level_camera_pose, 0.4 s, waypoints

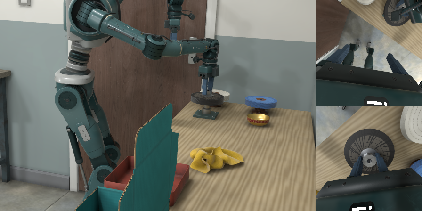R 242 444 1923, 0 100 0, 59 0 80, 37. L 81 254 2037, 0 100 0, 2 0 -100, 110. Base. Camera 559, 1 26 97, 100 -4 0
R560611731500600500559500580037 L520564759500600500502500400110 B500500500

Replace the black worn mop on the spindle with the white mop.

R561611731501600500473500596000
